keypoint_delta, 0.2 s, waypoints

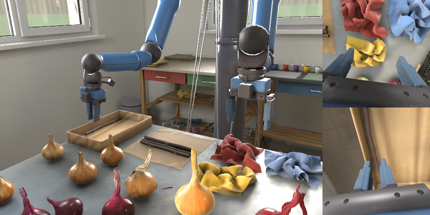R -287 380 1068, -10 99 7, 82 12 -56, 21. L 234 289 739, 0 100 0, 80 0 -60, 94. Base. Camera 452, -1 31 95, 100 3 0

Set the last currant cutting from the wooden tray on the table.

R501499499 L500500500 B500500500
